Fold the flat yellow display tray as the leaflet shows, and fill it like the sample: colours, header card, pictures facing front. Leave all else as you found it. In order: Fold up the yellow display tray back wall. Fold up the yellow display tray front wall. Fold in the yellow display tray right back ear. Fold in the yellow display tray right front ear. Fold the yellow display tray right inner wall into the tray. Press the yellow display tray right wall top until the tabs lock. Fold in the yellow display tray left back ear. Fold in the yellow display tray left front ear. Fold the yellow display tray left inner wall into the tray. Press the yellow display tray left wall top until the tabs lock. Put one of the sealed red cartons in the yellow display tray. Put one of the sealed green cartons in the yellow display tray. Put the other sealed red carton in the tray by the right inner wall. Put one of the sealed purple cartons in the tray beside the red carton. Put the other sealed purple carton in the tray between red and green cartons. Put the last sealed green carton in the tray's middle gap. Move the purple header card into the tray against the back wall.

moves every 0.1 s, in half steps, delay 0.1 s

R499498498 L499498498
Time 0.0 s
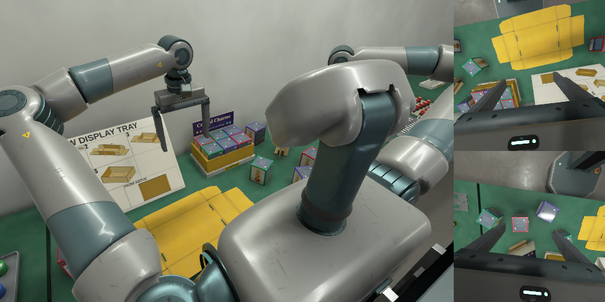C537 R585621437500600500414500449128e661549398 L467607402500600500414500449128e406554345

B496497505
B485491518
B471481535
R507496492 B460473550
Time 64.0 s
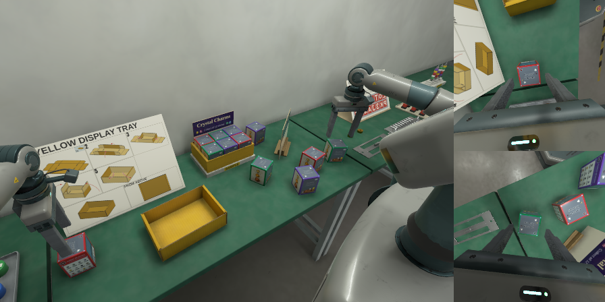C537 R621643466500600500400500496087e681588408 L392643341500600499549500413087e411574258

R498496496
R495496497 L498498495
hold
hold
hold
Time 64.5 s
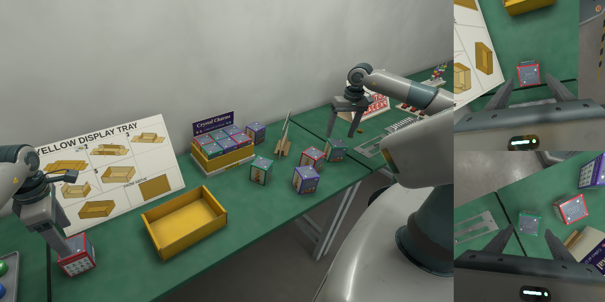C537 R620643466500600500400500496087e681588408 L392643341500600499549500413087e411574258

hold
R503512495e501506503 L499514497501500498500
R504528493500502500497e500506500 L497530498501502498497
R505546496e504508498 L497550498
R502554497500502500497 L499558497501502498497
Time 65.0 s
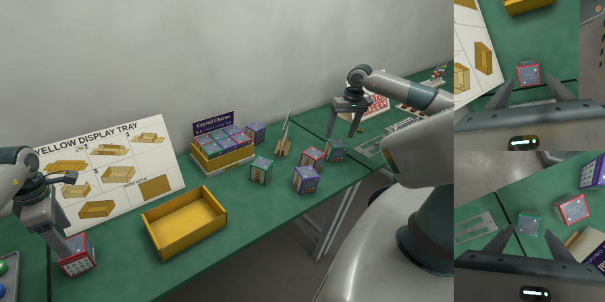C537 R621645466500600500400500496084e681589408 L391645341500600500549500413084e410575258

R501552498 L499554497e498520503
R500544496500500500497 L500546496502500501497
R500530496 L499530497
R502516497500500500497 L501518498502500501497
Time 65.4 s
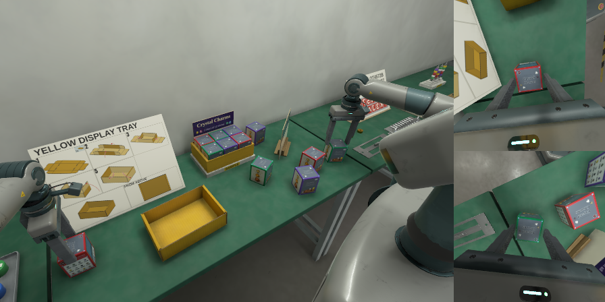C537 R621654466500600500400500497078e682590407 L391654341501600500548499412078e410579258

R501506498 L501508498500500500500
R501500498500500500497 L499502497500500500497
hold
R499498497500500500497 L499498497500500500497
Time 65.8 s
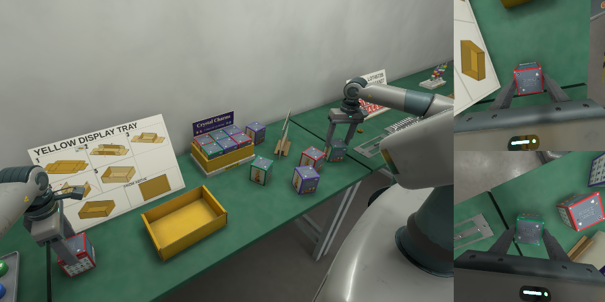C537 R621657466500600500400500497072e682590407 L391657341501600500548500412072e410580258

hold
R499498497502500501497 L501498498500500500497
hold
hold
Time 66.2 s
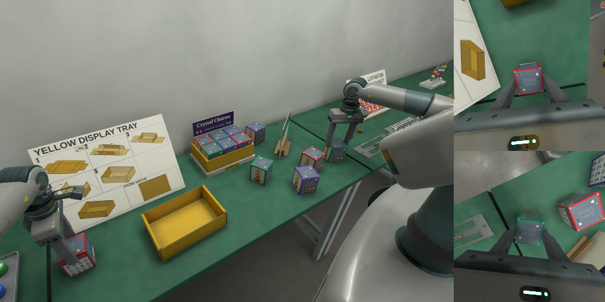C537 R621657466500600500400500497068e682590407 L391657341501600500548500412068e410580258

hold
R501478498
R498456496
R480420486500498500500
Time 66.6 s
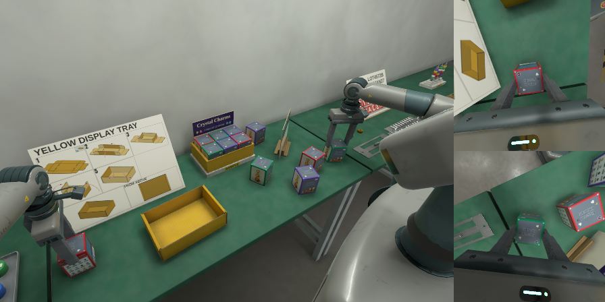C537 R621656466500600500400500497067e682590407 L391657341500600500548500412068e410580258

R461396471500496500500 L500498496
R437380457500494500500
R420382446500492500500
R397412430500490500500
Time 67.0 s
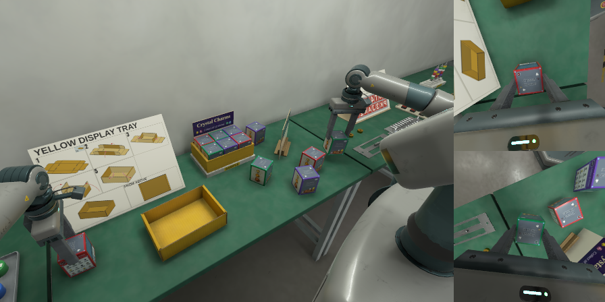C537 R616641462500600500400500495067e680589409 L391657341500600500548500412068e410580258

R381448419498488499500
R368478409498486499500
R362492406497486501500e414500566
R362498403499486502500e406498569
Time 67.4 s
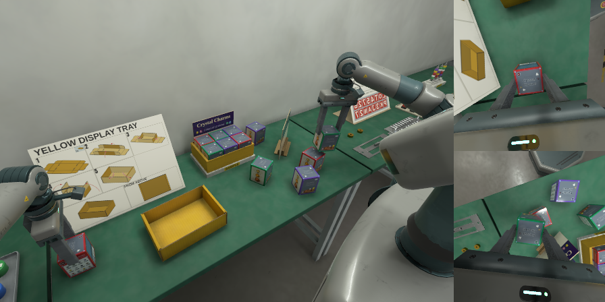C537 R597630451500600501401501489067e671589418 L391657341500600500548500412068e410580258

R362498403499486502500e392490570
R361500405499486502500
R359498404497486501500
R359500404497486501500
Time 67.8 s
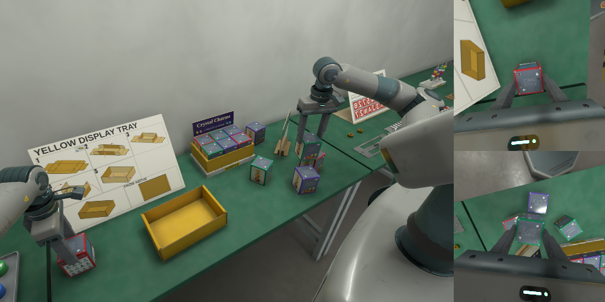C537 R574630435500600501402501481067e654588430 L391657341500600500548500412068e410580258

R359498404497486501500
R361498405499486502500e334488549
R361498405499486502500e337468536
R363500404499486502500e333458523
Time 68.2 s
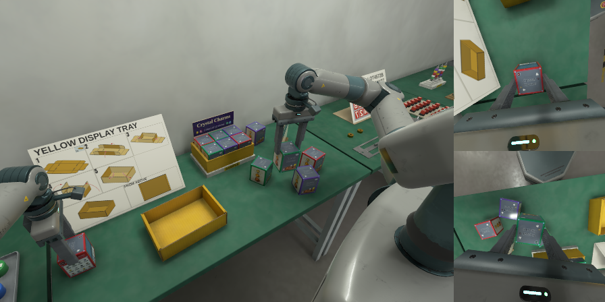C537 R550630420501600500404501473067e628587440 L391657341501600500548500412068e410580258

R365500405499486502500
R364502407499486502500
R362506406499486502500
R361508408499486502500
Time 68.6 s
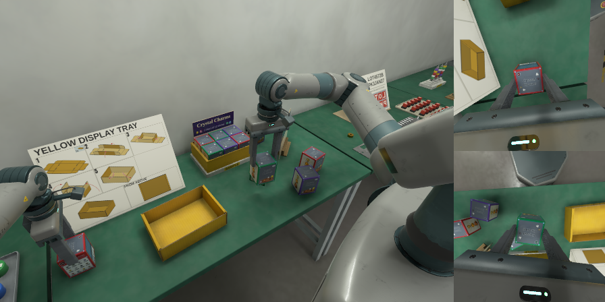C537 R527630404501600500406501465067e600581443 L391657341500600500548500412068e410580258

R362508406499486502500e329492465
R364508407499486502500
R364506407501486503500
R363506409501486503500
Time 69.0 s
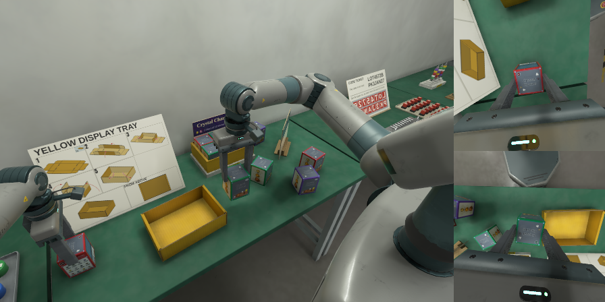C537 R504632389501600500409501458067e570580438 L391657341501600500548500412068e410580258

R363506409501486503500
R363508409499486502500
R363508409501486503500
R365508410501486503500
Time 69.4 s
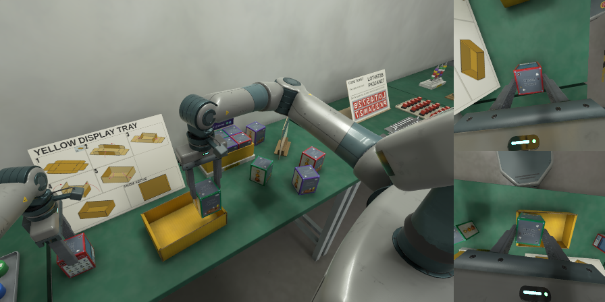C537 R480633374501600500413501450067e544580426 L391657341501600500548500412068e410580258

R372508414501488503500
R401510435501490503500
R439510461
R474506485
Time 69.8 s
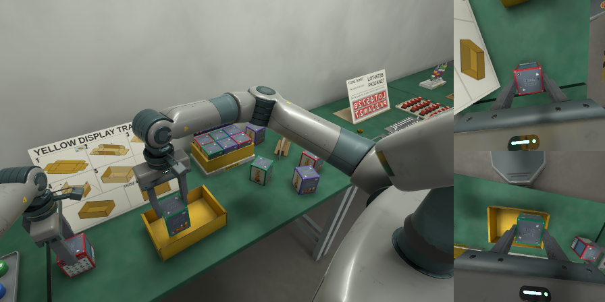C537 R458635359501600500417501444067e524580410 L391657341501600500548500412068e410580258

hold
hold
hold
hold
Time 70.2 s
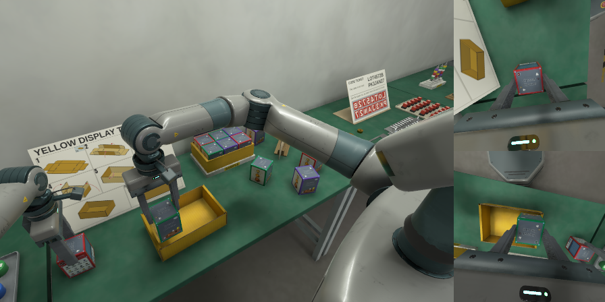C537 R455636357500600500418500443067e522580407 L391657341500600500548500412068e410580258

hold
R503498502
R507498504
hold
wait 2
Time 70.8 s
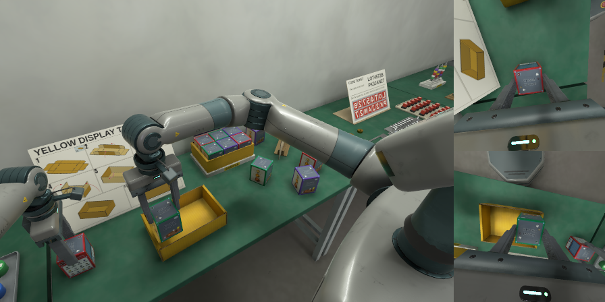C537 R455636357500600500418500443067e522580408 L391657341500600500548500412068e410580258

hold
R503506502
R505518503498500499500
R505538503
R504552500
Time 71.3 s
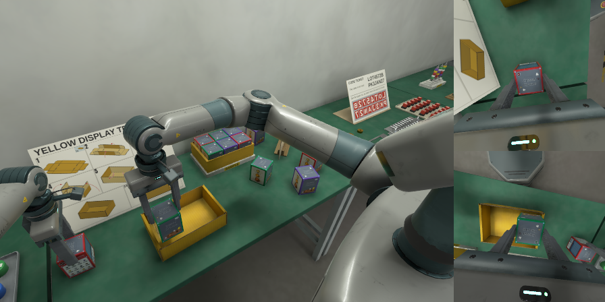C537 R456638358500600500418500443067e522581408 L391657341500600500548500412068e410580258

R502564497
R500570491
R500566491
R501554494
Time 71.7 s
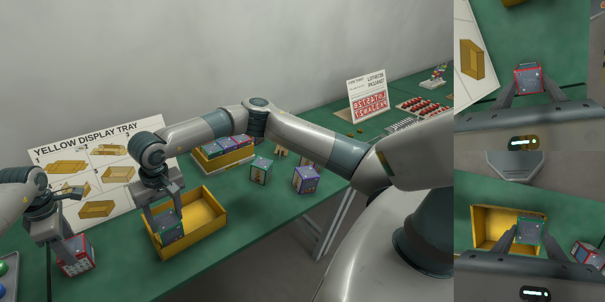C537 R455649357501600500418500443067e522587409 L391657341500600500548500412068e410580258

R502538497
R503524499
R503512499
hold
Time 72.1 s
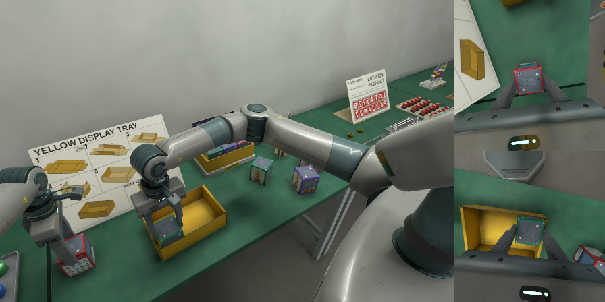C537 R455656356501600500418500443067e522592408 L391657341500600500548500412068e410580258

hold
hold
R503498499500500500516 L503478499
R503494499 L508460502500496500500
R503476499 L533444519500474500500
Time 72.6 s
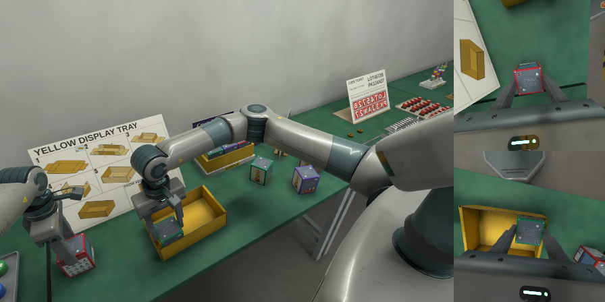C537 R455656356501600500418500443083e522593408 L391657341501600500548500412068e410580258

R510452503 L563442535500448500500
R534442521 L591442551500424500500
R565446544 L604440559500412500500e512458553
R600464568500498500500 L611440560500406500500e515452555
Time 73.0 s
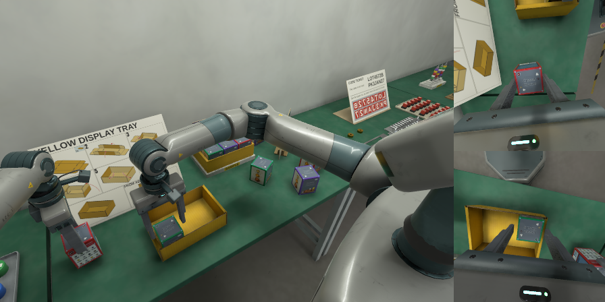C537 R456650357501600500418500443083e523589409 L398648345501600500567500426068e411575261

R621480582 L612438561500404500500e519448564
R633492589500496500500 L612440561500404500500e523450566
R637494591 L610440562500404500500e527450570
R638496589 L610446562500404500500e530450572
